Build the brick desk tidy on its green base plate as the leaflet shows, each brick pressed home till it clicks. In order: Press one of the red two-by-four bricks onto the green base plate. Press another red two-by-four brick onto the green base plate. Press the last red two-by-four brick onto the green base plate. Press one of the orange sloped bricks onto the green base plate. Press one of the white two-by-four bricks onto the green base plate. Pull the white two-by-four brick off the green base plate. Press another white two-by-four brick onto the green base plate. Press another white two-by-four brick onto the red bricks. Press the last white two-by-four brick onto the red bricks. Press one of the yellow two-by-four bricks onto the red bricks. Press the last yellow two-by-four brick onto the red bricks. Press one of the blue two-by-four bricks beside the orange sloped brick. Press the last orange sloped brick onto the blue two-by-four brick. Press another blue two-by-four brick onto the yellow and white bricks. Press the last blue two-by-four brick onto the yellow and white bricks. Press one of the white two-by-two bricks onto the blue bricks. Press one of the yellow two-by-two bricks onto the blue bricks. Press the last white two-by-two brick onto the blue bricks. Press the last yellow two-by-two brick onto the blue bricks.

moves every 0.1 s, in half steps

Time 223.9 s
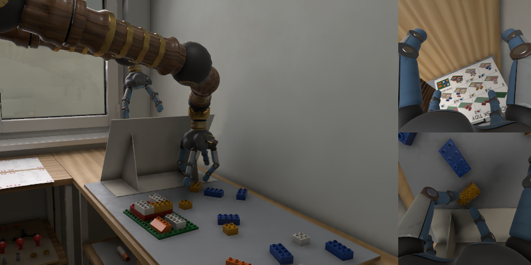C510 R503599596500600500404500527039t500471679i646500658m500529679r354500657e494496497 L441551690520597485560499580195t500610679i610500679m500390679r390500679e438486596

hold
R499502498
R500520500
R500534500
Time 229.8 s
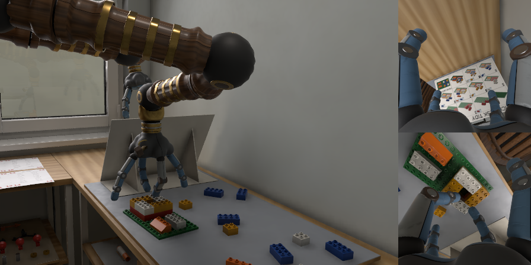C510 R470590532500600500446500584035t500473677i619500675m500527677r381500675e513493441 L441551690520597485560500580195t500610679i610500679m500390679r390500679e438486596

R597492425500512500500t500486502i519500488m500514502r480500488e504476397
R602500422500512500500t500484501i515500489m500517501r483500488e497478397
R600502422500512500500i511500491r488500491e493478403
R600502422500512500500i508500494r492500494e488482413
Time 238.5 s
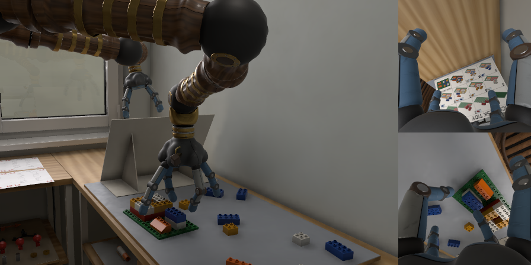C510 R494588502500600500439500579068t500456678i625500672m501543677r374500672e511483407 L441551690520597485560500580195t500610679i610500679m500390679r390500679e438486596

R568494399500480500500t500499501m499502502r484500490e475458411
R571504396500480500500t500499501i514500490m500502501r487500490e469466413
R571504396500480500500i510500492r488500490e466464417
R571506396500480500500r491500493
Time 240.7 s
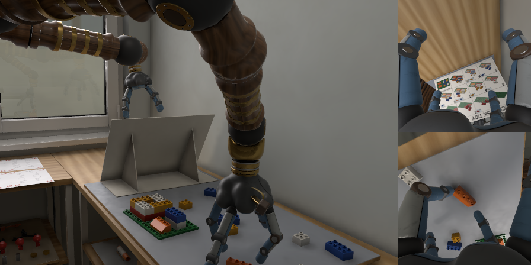C510 R527599455500600500417500555071t500455679i646500657m500545679r359500662e495473371 L441551690520597486560499580195t500610679i610500679m500390679r390500679e438486596

R498536501r495500496
R498532501r496500496
R496518501t500503500m500498500
Rt500506500m500495500
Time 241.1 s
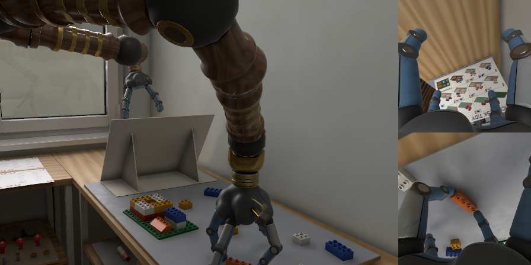C510 R527606455500600500417500555070t500455679i646500657m500545679r357500660e496478372 L441551690520597486560499580195t500610679i610500679m500390679r390500679e438486596

R497498499
R497494499t500506500m500495500
R498490501m500495500
R497472503t500506497i499500501m500492497r496500497
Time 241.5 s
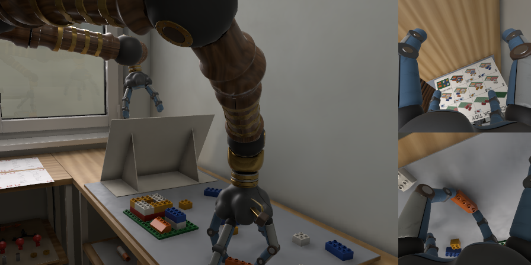C510 R527605455500600500417500555061t500461680i646500657m500541679r358500661e495478372 L441551690520597486560499580195t500610679i610500679m500390679r390500679e438486596

R492448507t500515493i494500505m500478490r500500499
R478424527500504500500t500522489i492500506m500468484r504500504e510454509 Le497504503
R461414552500510500500t500521490i492500506m500470485r508500506e518452521
R444424575498514501500t500522489i492500506m500468484r508500506e527468539 Le498500505
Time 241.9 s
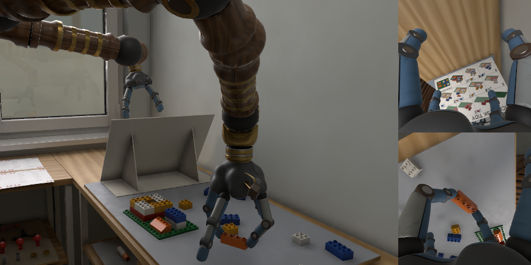C510 R522590461501600500419500558057t500463678i638500663m500539678r361500663e496468373 L441551690520597486560499580195t500610679i610500679m500390679r390500679e438486596

R430444591498518501500t500523489i492500506m500467483r508500506e537492557
R423466601501520502500i492500505m500466483r508500505e542508570
R423480606501520502500t500524488i492500505m500465482r508500505e547520585
R420492605500520500500i492500505r508500505e545532597
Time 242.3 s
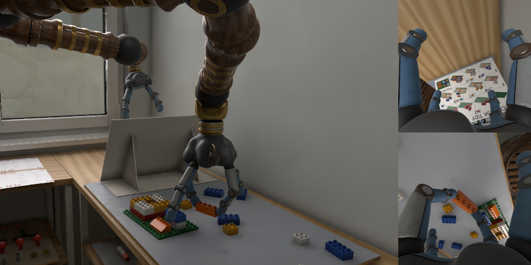C510 R507582482500600500428500570057t500463678i629500670m500539678r371500670e505468387 L441551690520597486560499580195t500610679i610500679m500390679r390500679e438486596

R423494606500520500500i492500505r508500505e542536600
R422504604501520502500i491500504r508500504e536546608
R426514596501518502500t500523489i492500504e529550604
R444526571502512499500i494500503r504500502e517546583
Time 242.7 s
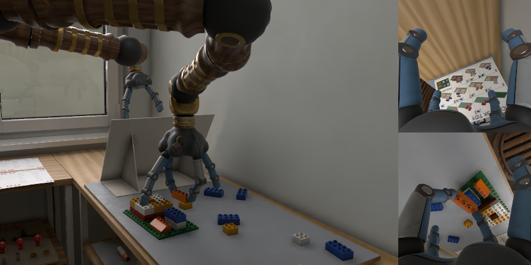C510 R490583505500600499440501580057t500463678i619500675m500539678r381500675e513477410 L441551690520597486560499580195t500610679i610500679m500390679r390500679e438486596

R466536542502508499500r504500502
R485524518
R495506504
hold
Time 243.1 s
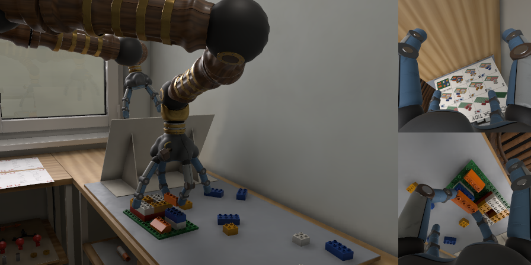C510 R486588511500600500443500582057t500463678i616500677m500539678r384500677e513482417 L441551690520597485560500580195t500610679i610500679m500390679r390500679e438486596

hold
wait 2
R499500498
hold
hold
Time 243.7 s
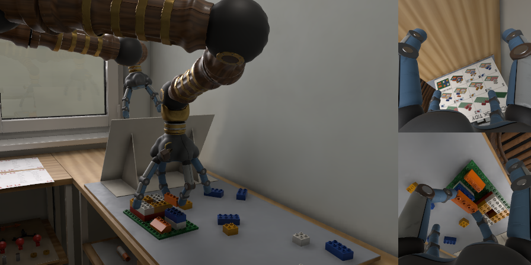C510 R486588511500600500443500582057t500463678i616500677m500539678r384500677e513483416 L441551690520597485560500580195t500610679i610500679m500390679r390500679e438486596

hold
R500510500500502500500
R501522502500504500500
R500526500
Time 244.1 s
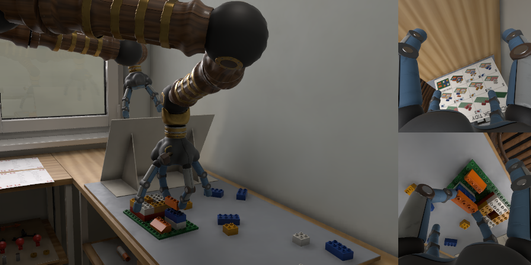C510 R486591511500600500444500583057t500463678i615500677m500539678r384500677e513484417 L441551690520597485560499580195t500610679i610500679m500390679r390500679e438486596

R499524496
R497514492
R497504492
R496500495
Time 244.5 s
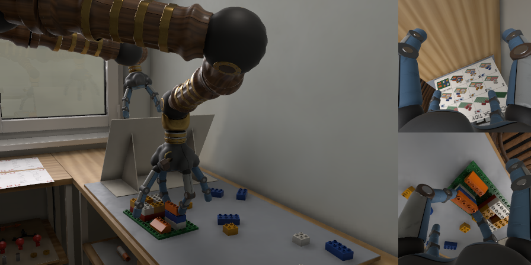C510 R486594510500600500444500583057t500463678i615500677m500539678r384500677e513487416 L441551690520597485560499580195t500610679i610500679m500390679r390500679e438486596

R496498499
R498502501
R503508501
R502520499
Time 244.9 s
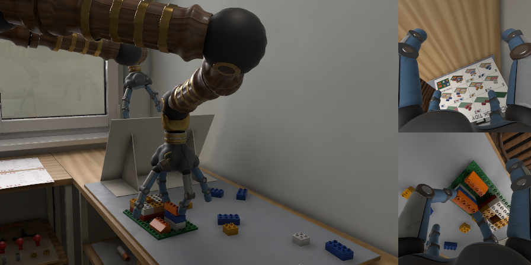C510 R486594510500600500444500583057t500463678i615500677m501539677r384500677e513487416 L441551690520597485560499580195t500610679i610500679m500390679r390500679e438486596

R499530498
R499526498t500525487m499464481
R499524498t500526487m499463481
hold
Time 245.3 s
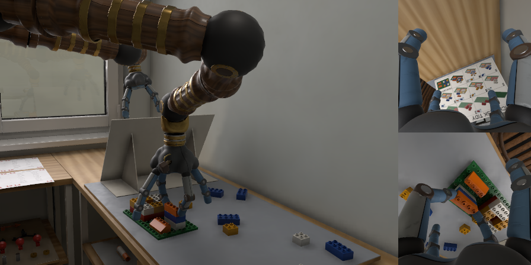C510 R486596510500600500444500583056t500463677i615500677m501539676r384500677e513488417 L441551690520597485560499580195t500610679i610500679m500390679r390500679e438486597

hold
R499514498t500520492m500472488
R499506498t500507498m500490497e501498504
R499502498t500499500m500499500
R499496498m500501500
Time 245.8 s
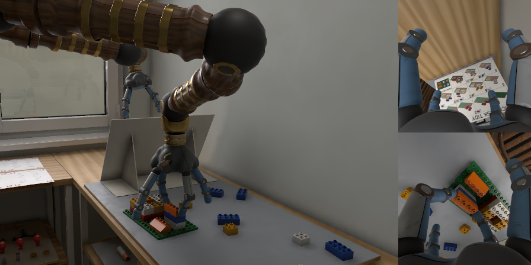C510 R486595510500600500444500583059t500462678i615500677m501540677r384500677e513487417 L441551690520597485560500580195t500610679i610500679m500390679r390500679e438486597

R499480498t500499500m500501500
R504462499500502500500t500498500m500501500
R520448503500510500500t500496499m500503499
R544448510500520500500t500500501i531500480m499501502r470500480
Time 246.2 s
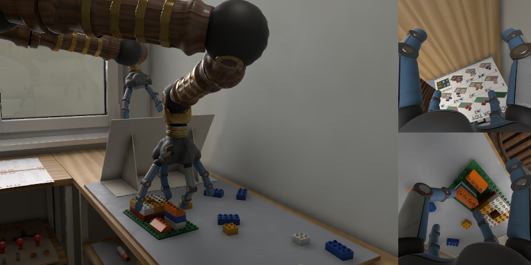C510 R488588511500600500447500585064t500459678i615500677m501542677r384500677e513483415 L441551690520597485560499580195t500610679i610500679m500390679r390500679e438486596

R574470516500530500500t500508501m499495502e502486499
R597496521500540500500m499492501e501502510
R606510524500544500500t500510500i507500494m500488500e501516515
R604518523500544500500t500504500m500495500r497500498e501524521
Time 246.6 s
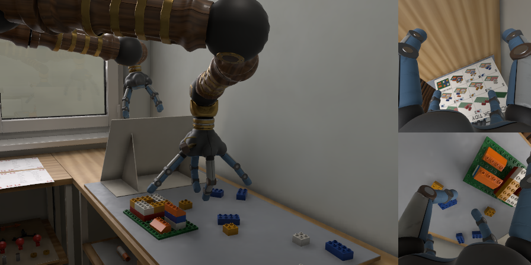C510 R508585515499600500473500596049t500467679i646500658m500536679r355500658e513482416 L441551690520597486560499580195t500610679i610500679m500390679r390500679e438486596

R591536519501540497500t500503500m500495500e500532523
R577552515501534497500t500502499m500496498e498542530
R550554510501522497500t500509496i496500503m500487494r504500503e497540527
R523548505501510497500t500501499i500500499m500498499r501500500
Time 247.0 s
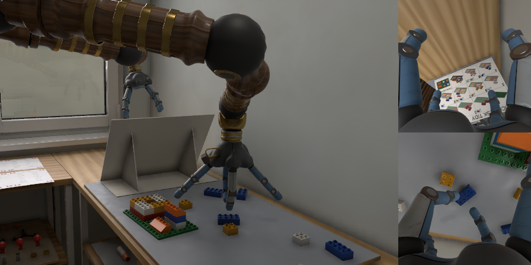C510 R525595519499600500498500600036t500472677i645500659m500528677r355500658e513490421 L441551690520597486560499580195t500610679i610500679m500390679r390500679e438486596

R504528501t500505498i497500503m500491497r502500502
R497508499t500509495i494500505m500486493r507500506
Rt500512494i492500506m500482491r508500506
Rt500493504i504500497m500510505r497500497
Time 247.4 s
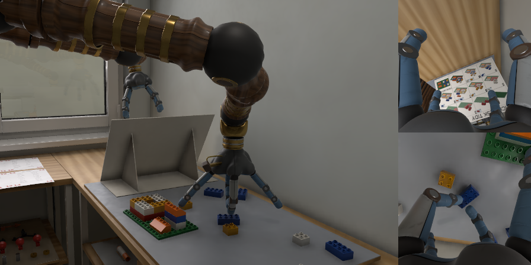C510 R526599519500600500499500600011t500482672i638500664m500513670r361500664e513492422 L441551690520597485560499580195t500610679i610500679m500390679r390500679e438486596

R498502501t500488507
R501518502499502498500m500516508
R503534501
R500532500i502500498
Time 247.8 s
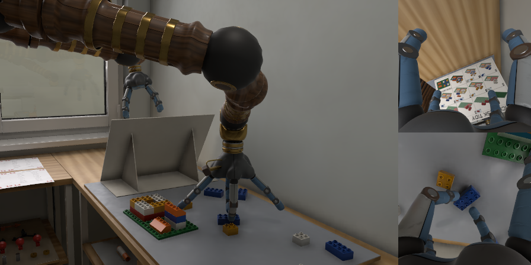C510 R527603519500600499500501600039t500471679i644500659m500529678r355500658e512495423 L441551690520597485560499580195t500610679i610500679m500390679r390500679e438486596

R497518499t500504500i502500498m500498501
R499504498t500506500m500496500
Rm500495500
R499496498t500505500m500494500
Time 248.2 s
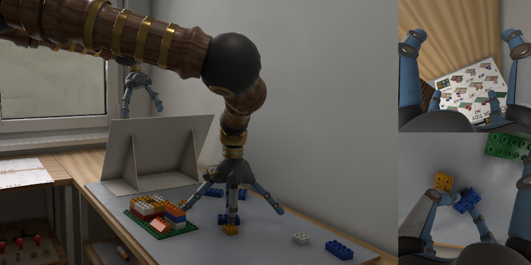C510 R527606519500600500500500600031t500476679i644500660m500526679r354500658e512496423 L441551690520597485560499580195t500610679i610500679m500390679r390500679e438486596

R497492499m500495500
R497472499t500505497i502500498m500492496r501500501e504482501
R492448501500504500500t500515491i499500501m500479487r506500505e507472502
R466426506500514500500t500520488i494500505m500472482r508500506e507466495
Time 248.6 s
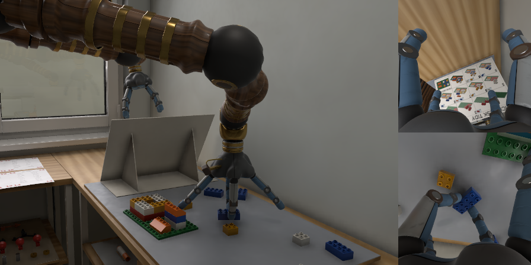C510 R526600519501600500501500600026t500478679i643500661m500523679r356500659e513492422 L441551690520597485560500580195t500610679i610500679m500390679r390500679e438486596

R438414509500524500500t500518489i492500507m500474484r508500506e506464494
R411424512500536500500t500521487i491500507m500471481r508500506e504476501
R389444516501544502500t500522487i492500506m500469480r508500505e503492514
R377466518499550503500t500523486m500468478r508500505
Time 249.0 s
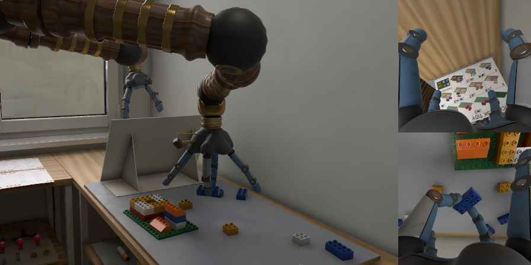C510 R508584522501600500527499596025t500478678i632500669m500523678r366500667e514486421 L441551690520597485560500580195t500610679i610500679m500390679r390500679e438486596

R373478519499552503500i497500502m500467478r508500505
R369490519501552502500r507500504
R371498518500552500500r507500504e497540550
R371506518500550500500r507500504e494546560
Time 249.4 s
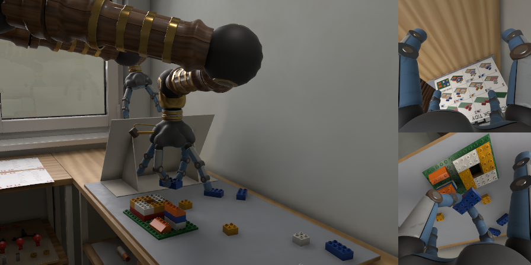C510 R480581527501600500563499578025t500479678i629500671m500523678r375500672e513493429 L441551690520597485560500580195t500610679i610500679m500390679r390500679e438486596

R379514517501548502500i499500501r506500503e487554560
R411528512501536502500r506500503
R447538506501522502500r505500503
R477526500501510502500
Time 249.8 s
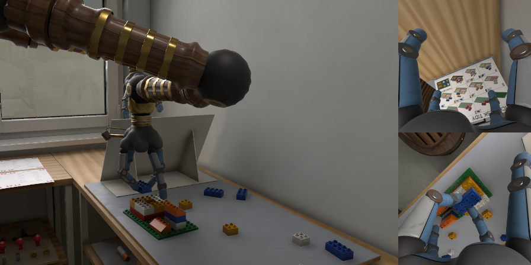C510 R460587530501600500582499557025t500479678i627500672m500523678r382500676e510504439 L441551690520597485560500580195t500610679i610500679m500390679r390500679e438486596

hold
hold
hold
R492510496
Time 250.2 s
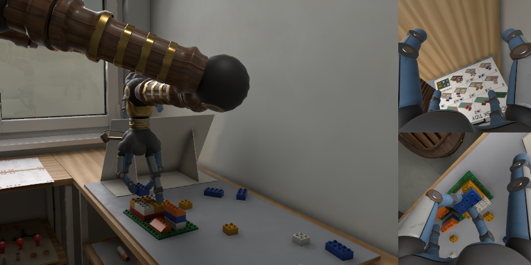C510 R460588530500600500582500557025t500479678i627500673m500523678r384500677e510505439 L441551690520597485560500580195t500610679i610500679m500390679r390500679e438486596

R488522496
R492526496
R501524497
R505514496
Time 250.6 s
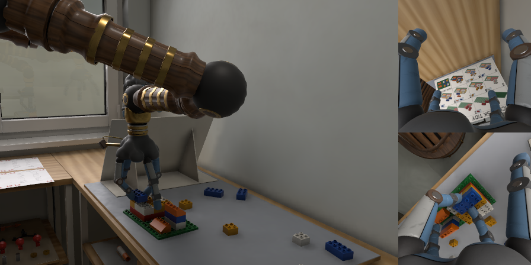C510 R459593529500600500582500557025t500479678i627500673m500523678r384500677e509509439 L441551690520597485560500580195t500610679i610500679m500390679r390500679e438486596

R505504496
R502500499
R497500503
R496504501e501498508
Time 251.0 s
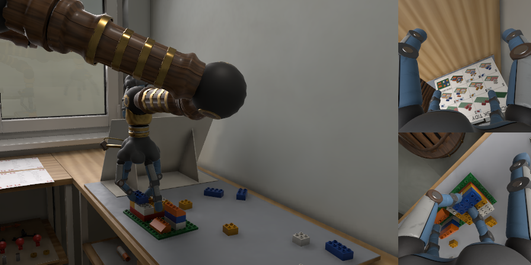C510 R459594529500600500582500557025t500479678i627500673m500523678r384500677e509509439 L441551690520597485560499580195t500610679i610500679m500390679r390500679e438486596

R497510497
R498518494
R499528496t500524485i502500498m501466477
R499528496498500501500t500524485m500464476
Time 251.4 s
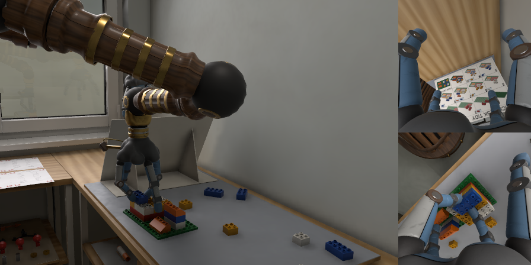C510 R459595529500600501582499557024t500480677i626500673m500523677r384500677e509509439 L441551690520597485560499580195t500610679i610500679m500390679r390500679e438486596

hold
hold
R501512497
R499498498
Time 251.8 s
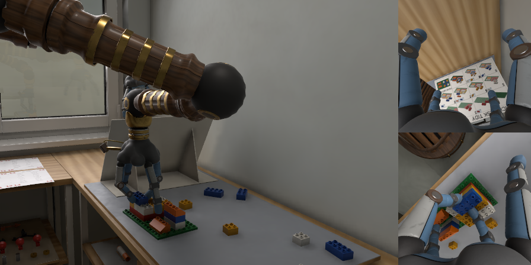C510 R459595529500600500582500557024t500479677i623500675m499523676r384500677e509509439 L441551690520597485560500580195t500610679i610500679m500390679r390500679e438486597

R499494496
R501496496
R501496496
R501498497
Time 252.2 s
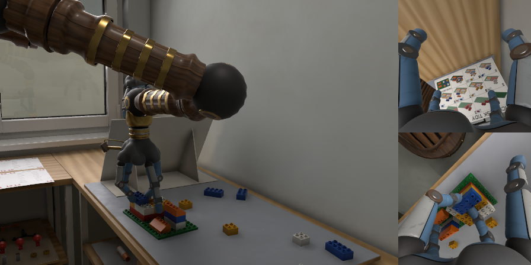C510 R459595529500600500582500557025t500479678i623500675m500523677r384500677e509509439 L441551690520597485560500580195t500610679i610500679m500390679r390500679e438486596

R499502498
R497508499
R497516499
R497524499
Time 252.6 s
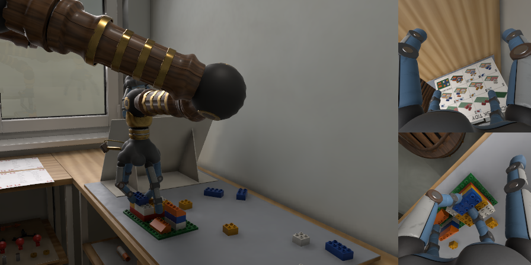C510 R459596529500600500582500557024t500479678i623500675m499523676r384500677e508509439 L441551690520597485560499580195t500610679i610500679m500390679r390500679e438486596

Re498506505
R497522499
hold
hold
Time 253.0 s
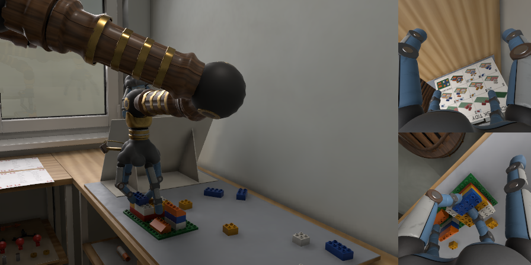C510 R459596529500600500582500557024t500479677i623500675m499523676r384500677e509509439 L441551690520597485560499580195t500610679i610500679m500390679r390500679e438486597

R497514499t500519489i505500497m501473484
R497506499t500507497i502500499m500490496
R497502499t500499500i501500500m500500501
R497496499i499500500m500501500
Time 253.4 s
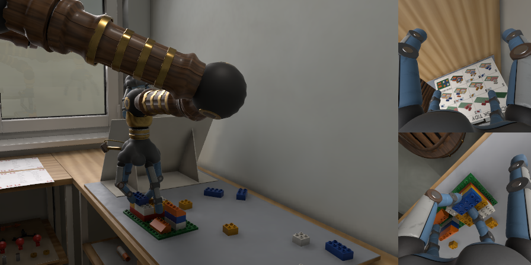C510 R459595529500600500582500557028t500477678i623500675m499524677r384500677e509509439 L441551690520597485560500580195t500610679i610500679m500390679r390500679e438486597

R499478498t500499499m500501499
R506456494t500499499i498500502m500501499
R538448480500502500500t500495500i501500500m500504500r494500497e514460467
R573456468500504500500t500496501i510500494m500503501r485500492e513456440
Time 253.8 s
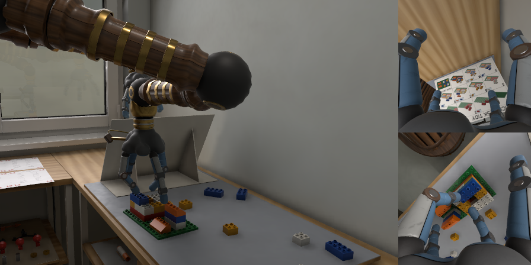C510 R465587527500600500583500556034t500473678i624500674m499527677r381500676e511504436 L441551690520597485560500580195t500610679i610500679m500390679r390500679e438486596

R602474458500506500500t500497501i514500491m501503502r483500490e508462421
R612490452500506500500t500498501i517500487r484500490e502470416
R616498450500506500500i513500490m501501501r485500489e497474420
R616500450500506500500i507500495r488500491e493478432
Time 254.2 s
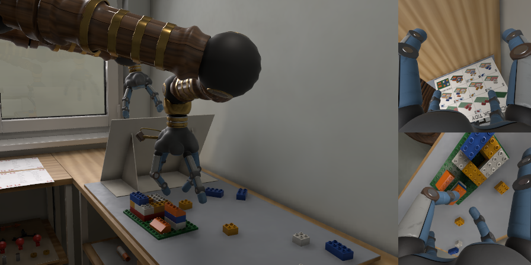C510 R490584517500600500585500552038t500471679i639500664m500529678r361500663e511496418 L441551690520597485560500580195t500610679i610500679m500390679r390500679e438486596

R614500451500506500500i505500496m500501500r492500493e492480441
R614500451499508498500i506500495e493482450
R617502452499508498500r498500498e492486460
R615502453499506498500e493490469
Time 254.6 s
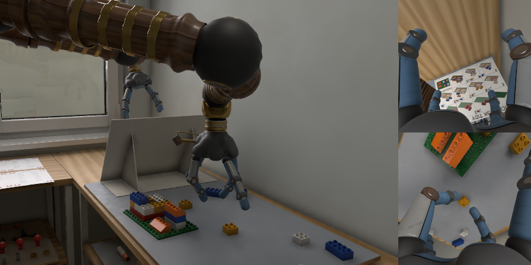C510 R516585506499600500588501548039t500471679i644500659m500530678r355500658e509492405 L441551690520597485560499580195t500610679i610500679m500390679r390500679e438486596

R615502453499506498500i502500498e495488474
R615502453499506498500e496492482
R614502451499506498500i502500498e497498491
R612506452501506497500i503500497e499500498
